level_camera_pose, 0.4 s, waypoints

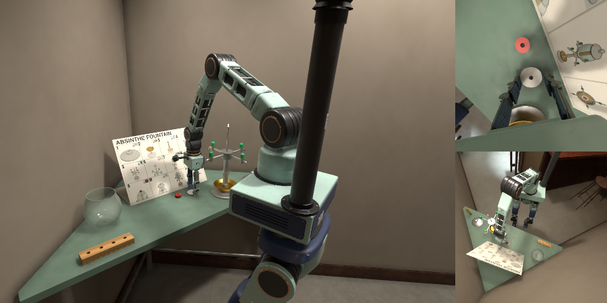R -134 633 1158, 0 100 0, -52 0 86, 52. Base. Camera 658, 2 35 94, 100 -5 0
R466658539500600500448500586052 B500500500

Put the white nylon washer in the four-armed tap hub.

R468640540500600501450499587042
